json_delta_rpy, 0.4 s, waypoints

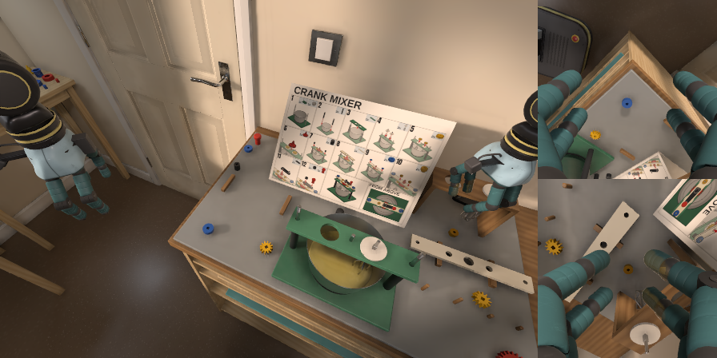R 443 -420 1068, -2 3 -100, 97 25 -1, 27, tips 18 -22 131, 19 21 131, -19 21 131, -19 -21 131. L 415 329 1122, 0 0 -100, 94 34 0, 73, tips 19 45 131, 19 -45 131, -19 -45 131, -19 44 131. Base. Head 0 50. Camera 130 0 1501, 64 0 -77, 0 -100 0

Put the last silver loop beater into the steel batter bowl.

{"right": {"position": {"x": 38.5, "y": -104.8, "z": -3.1}, "rotation": {"roll": -1.2, "pitch": -1.0, "yaw": -26.9}, "thumb": {"thumb_x": 0.0, "thumb_y": 0.3, "thumb_z": -0.8}, "index": {"index_x": 0.0, "index_y": 0.4, "index_z": 0.1}, "middle": {"middle_x": 0.0, "middle_y": 0.5, "middle_z": -0.1}, "ring": {"ring_x": 0.0, "ring_y": -0.5, "ring_z": -0.3}}, "left": {"position": {"x": 0.1, "y": -0.2, "z": 0.0}, "grip": 0.66, "thumb": {"thumb_x": 0.0, "thumb_y": 0.6, "thumb_z": -0.1}, "index": {"index_x": 0.0, "index_y": -0.9, "index_z": -0.1}, "middle": {"middle_x": 0.0, "middle_y": -0.9, "middle_z": -0.1}, "ring": {"ring_x": 0.0, "ring_y": 0.8, "ring_z": -0.1}}, "base": {"forward": 0.1, "left": 0.0, "turn_left": 0.0}}
